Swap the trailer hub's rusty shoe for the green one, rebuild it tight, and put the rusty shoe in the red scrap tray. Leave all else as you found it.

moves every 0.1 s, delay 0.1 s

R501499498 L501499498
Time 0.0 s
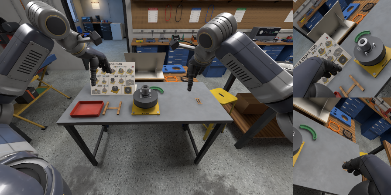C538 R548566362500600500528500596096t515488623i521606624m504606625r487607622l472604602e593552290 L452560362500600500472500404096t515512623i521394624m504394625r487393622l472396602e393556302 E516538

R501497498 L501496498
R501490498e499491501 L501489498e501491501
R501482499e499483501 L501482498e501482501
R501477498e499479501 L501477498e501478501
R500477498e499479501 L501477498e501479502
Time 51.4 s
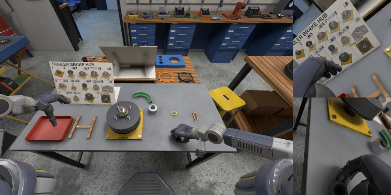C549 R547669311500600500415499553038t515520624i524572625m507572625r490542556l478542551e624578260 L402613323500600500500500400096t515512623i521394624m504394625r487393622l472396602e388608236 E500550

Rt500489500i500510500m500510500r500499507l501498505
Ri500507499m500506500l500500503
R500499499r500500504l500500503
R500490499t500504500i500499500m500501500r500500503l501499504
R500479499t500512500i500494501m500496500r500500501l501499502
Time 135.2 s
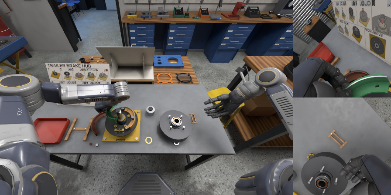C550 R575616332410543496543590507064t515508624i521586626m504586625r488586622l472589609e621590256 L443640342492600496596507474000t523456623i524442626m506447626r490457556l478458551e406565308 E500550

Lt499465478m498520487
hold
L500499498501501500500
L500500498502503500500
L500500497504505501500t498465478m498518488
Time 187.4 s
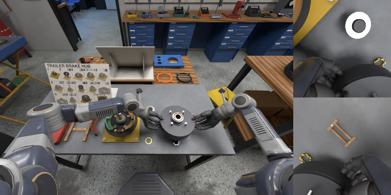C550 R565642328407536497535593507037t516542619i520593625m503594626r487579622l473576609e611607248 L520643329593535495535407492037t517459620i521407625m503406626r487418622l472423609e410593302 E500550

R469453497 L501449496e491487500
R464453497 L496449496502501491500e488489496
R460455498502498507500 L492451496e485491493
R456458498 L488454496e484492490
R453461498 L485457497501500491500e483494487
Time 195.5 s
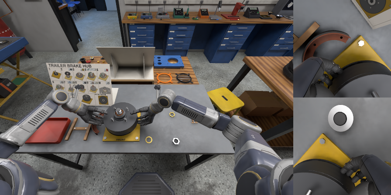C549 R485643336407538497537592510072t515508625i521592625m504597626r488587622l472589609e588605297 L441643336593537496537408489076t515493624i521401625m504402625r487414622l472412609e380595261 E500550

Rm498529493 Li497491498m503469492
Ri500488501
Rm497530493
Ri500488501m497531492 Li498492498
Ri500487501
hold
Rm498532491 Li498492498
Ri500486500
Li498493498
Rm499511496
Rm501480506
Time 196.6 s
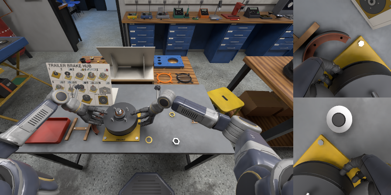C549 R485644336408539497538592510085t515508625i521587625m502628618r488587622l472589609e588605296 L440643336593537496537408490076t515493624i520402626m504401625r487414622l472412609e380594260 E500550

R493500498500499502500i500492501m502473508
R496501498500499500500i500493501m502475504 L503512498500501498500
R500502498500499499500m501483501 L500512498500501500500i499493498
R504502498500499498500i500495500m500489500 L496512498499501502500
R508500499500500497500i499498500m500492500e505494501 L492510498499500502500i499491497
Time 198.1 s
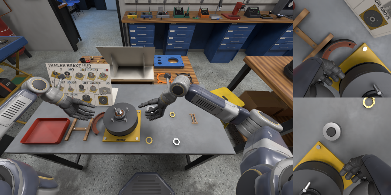C549 R498625334410543496543590510064t515508625i521586625m504586625r488587622l472589609e598595295 L428626335591541495540409490065t515493624i521414625m504413625r487413622l472412609e376584257 E500550

R500500499
hold
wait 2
R502501498
L502500498
hold
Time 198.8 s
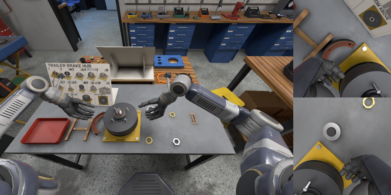C550 R498625334410543496543590510064t515508625i521586625m504586625r488587622l472589609e598595295 L429626335591541495540409489064t515493624i521414625m504413625r487413622l472412609e376584257 E500550

R501500499 L501500499
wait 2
Rt500499500i500501501m500499500l500501500
Rt500495500i499506501m500489498r500493499l501499500
Rt500488500i497512500m501467479r500472489l503481501
Rt500483499i495515498m502461461r502456466l506458487
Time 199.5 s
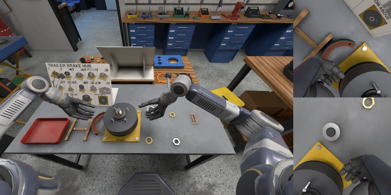C550 R498625334410543496543590510065t515505625i520591626m504578624r488582621l473586610e598595295 L429626335591541495540409489064t515493624i521414625m504413625r487413622l472412609e376584257 E500550

Rt500485498i495512497m501473459r502464450l506454461
Ri497507498m501490475r502484459l504473453
Rl501495466
Rm500499494
Rm500500495r500500498
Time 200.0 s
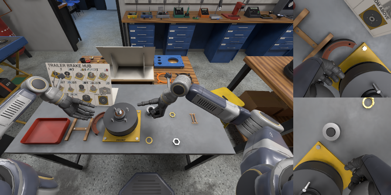C550 R498625334410543496543590510072t515488623i515606623m506543579r490540567l479538562e598595295 L429626335591541495540409489064t515493624i521414625m504413625r487413622l472412609e376584257 E500550

Rl500500498
Rl500500499
hold
R501500499t500510502i500490502e500496502 L499498499
R501502497503497499500t500516501i500482498 L493491499
R502505495506494497500t500516498i500483496 L485483498501501501500
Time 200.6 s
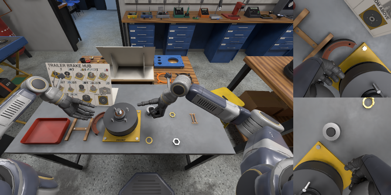C550 R498625334410543496543590511064t515493624i515599625m506543574r490540566l478539560e598594295 L428625335591541495540409489064t515493624i521414625m504413625r487413622l472412609e376583257 E500550

R502508493509491496500t500511493i500486487 L480479497504506505500e495482498
R502509492511488496500t501511486i501489485 L478479496507511508500t500496500i500505500m500504500r500504500l500503500
R503510491512487495500t501510485i500497492 L482484495508513509500t500488500i500513500m500512500r500512500l500511500
R503511491512487494500t500505491i501497495 L487490495509513509500i500513500m500512500r500512500l500511500
R502511491512487495500t499503498i500498499 L490492495509513509500t500489500i500512500m500512500r500512500l500510499
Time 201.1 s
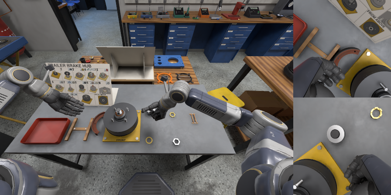C549 R499631330416553487545581537032t516515609i516579610m506543574r490540566l478539560e600594294 L417616333584552485547416473049t515485625i521422625m504421625r487421622l473420610e374575255 E500550

R502511491512487495500t500510499i502489496m500500498r500500498l500500498 L491493495509513509500t500490500i500510500m500511500r500511500l500510500
R502511490512487495500t500505498i500496498m501500500r500500499l501500500e503495500 L492495494509513509500t500491500i500505500m500505500r500505500l500504500
R502511490512487495500t500499498i499502500m500500501r500500501 L493496494509513509500t500497500i500504500m500505500r500504500l500505500
R503511491512487495500i499506501m500500501r500500501l500500501 L494496494509512509500i500501500m500501500e499494493
R502510490512487495500 L495496495509512509500t501492498i500506499m500504499e499493493
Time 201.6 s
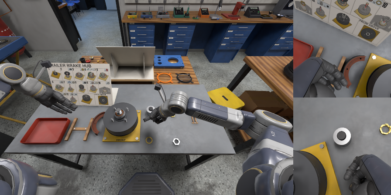C550 R500637325425563481540567563023t516520607i517573607m506543574r490540565l479539559e602592293 L412614331570567477550430449026t515474625i521433625m504432625r487432622l472430609e373573251 E500550

R502510490512487494500 L495497494509513509500t500498500i500501500m500501500
R502511490512487494500 L495498494509513509500t501491498i500504499m500503499
R502511490512487495500 L495498494509513509500t500502501i500498501m500499501
R502511490512487495500 L495498494509513509500m500499500
R502511490512487495500 L495498493509513510500t499504501
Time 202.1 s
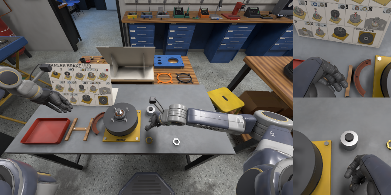C549 R501644320438576479527546585029t516517607i516577607m506543574r490540566l478539560e603591292 L407614328551582475545450426016t516468623i521437625m504436625r487434622l472432609e373572245 E500550

R502511489512487495500e501498500 L496499493509513510500i500499500
R502511489512488495500e501498501 L496499493509512509500
R502511490512487495500 L495499493508512509500e502502486
R502512490512487495500 L495499494508513509500e502502485
R502513489512487495500 L496499493509513509500e503504482
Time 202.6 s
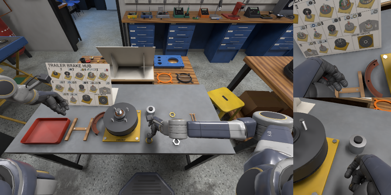C549 R502651315451586484507522597029t516517607i516577607m506543574r490540566l478539560e603591292 L403614325529594480532471410022t515471624i521435626m504434625r487434622l472432609e374573237 E500550

R502516489512487495500 L496499493509513509500e504507482
R502520490511488496500 L496498493509513509500e505507481
R502523492509491497500 L495499493509513509500
R501523495506494497500 L495499493508512509500
R501514497 L496499494507510507500
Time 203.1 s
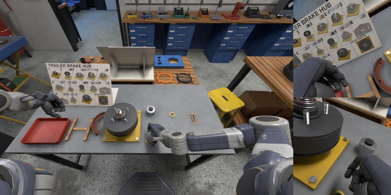C549 R503663311462592493484501599029t516517607i516577607m506543574r490540566l478539560e603596289 L399614322506600494509493401022t515472624i521435626m504434625r487434622l472432609e377577224 E500550

R501504499 L498500495505507505500
L499500497503504502500
hold
L501499499500500500500
hold
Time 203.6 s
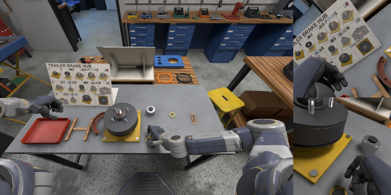C549 R504665310463593494483500599029t516517607i516577607m506543574r490540566l478539560e603597289 L398614321500600500499500400022t515472624i521435626m504434625r487434622l472432609e379580221 E500550

R501501499
R501510499
R501519499e497509496
R500520499e497510496
R500516500e497509496
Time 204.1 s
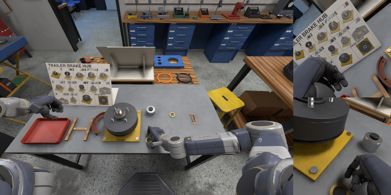C549 R504670310463593494483500599029t516517607i516577607m506543574r490540566l478539560e602599288 L398613321500600500499500400022t515472624i521435626m504434625r487434622l472432609e378580221 E500550

R501509499e499505497
Re500501499
Rt500505500i500495501
hold
Ri501495500
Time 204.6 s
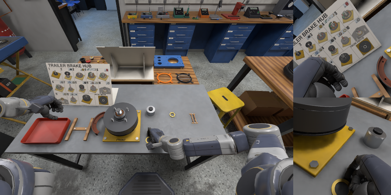C549 R504674311463593493483500599027t517518606i516576607m506543574r490540566l478539560e602601287 L398613321500600500499500400022t515472624i521435626m504434625r487434622l472432609e378580221 E500550

Rt500503500i501495500
Ri501495500
Rt499499500i500499500
Rt499501499i500497499m500500498r500500498l501500498
Rt499502499m500500497r500500497
R501500499t499504499i500495499m500500497r500500497l501501497
R501497499m500500497r500500497
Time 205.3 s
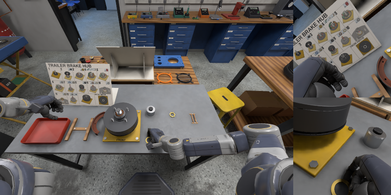C549 R504674311463593494483500599022t517521606i517572607m506543571r490540563l479539557e602601287 L398613321500600500499500400022t515472624i521435626m504434625r487434622l472432609e378580221 E500550

R501492499m500500497r500500497l501500498
R500486499t500502499i501496499m500500497r500500497l500500498
R501483499m500500497r500501498
R501481499l500501499e502489506
R501485499m500501500e502490506
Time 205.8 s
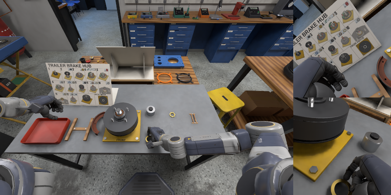C549 R504667310463593494483500599022t517521606i517572608m506544567r490541560l479540555e602599287 L398613321500600500499500400022t515472624i521435626m504434625r487434622l472432609e378580221 E500550

R500493499m500500501e500496503
Re500499501
hold
hold
R496490502
R490478506
